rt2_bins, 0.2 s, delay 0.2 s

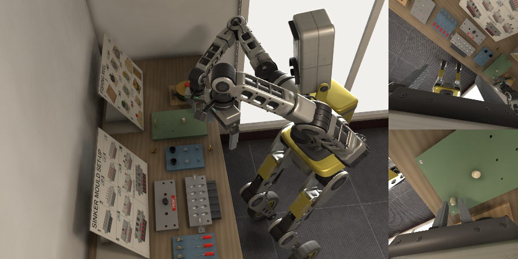R 257 -433 868, 0 0 -100, 77 -64 0, 24. L 446 41 1303, 0 0 -100, 0 -100 0, 110. Base. Camera 861 649 2166, -31 -58 -76, -86 50 -3

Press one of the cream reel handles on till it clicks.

0 128 128 123 128 128 128 200 128 128 128 128 128 128 0 128 128 128
